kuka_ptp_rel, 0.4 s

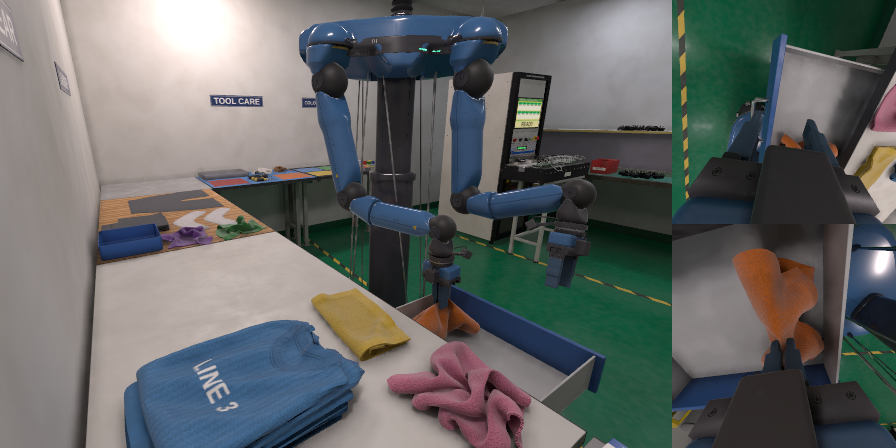R joints -53 9 80 3 -86 104, 324 128 774, -1 7 -100, -77 -63 -4, 9. L joints 40 -3 112 15 -104 4, 385 398 882, 22 -14 -97, 61 -76 25, 60. Torso joints 727. Base. Camera 1220 -73 1278, -95 -11 -29, -11 99 -1

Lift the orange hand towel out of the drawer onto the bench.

R: PTP_REL {A1 0.03, A2 -0.71, A3 7.24, A4 0.00, A5 -6.52, A6 0.27}
R: GRIP(5.5)
